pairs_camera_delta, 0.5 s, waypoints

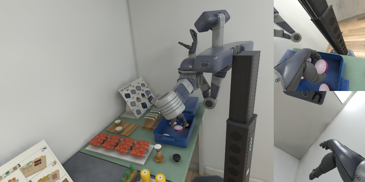R 364 -407 1214, -64 -76 16, 57 -60 -57, 96, tips 15 -12 123, 21 106 124, 4 106 125, -13 107 122, -28 104 102. L 265 232 1031, 13 94 33, -95 22 -24, 49, tips 15 -14 124, 24 -78 125, 6 -79 125, -10 -42 56, -22 -42 51. Base. Camera 694, -13 -94 -33

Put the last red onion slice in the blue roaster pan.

R: position x=-1 y=+0 z=+0 rotation rx=+0.0 ry=+0.0 rz=-0.1 thumb thumb_x=+0 thumb_y=+0 thumb_z=+0 index index_x=+0 index_y=+0 index_z=+0 ring ring_x=+0 ring_y=+0 ring_z=+0 | L: position x=+7 y=+49 z=+16 rotation rx=+0.0 ry=+0.1 rz=-0.2 grip=-15 thumb thumb_x=+1 thumb_y=-15 thumb_z=-2 index index_x=-1 index_y=+7 index_z=-1 middle middle_x=+0 middle_y=+8 middle_z=-2 ring ring_x=+0 ring_y=+1 ring_z=+1 little little_x=+0 little_y=+0 little_z=+0 | base forward=+0 left=+0 turn_left=+0.0
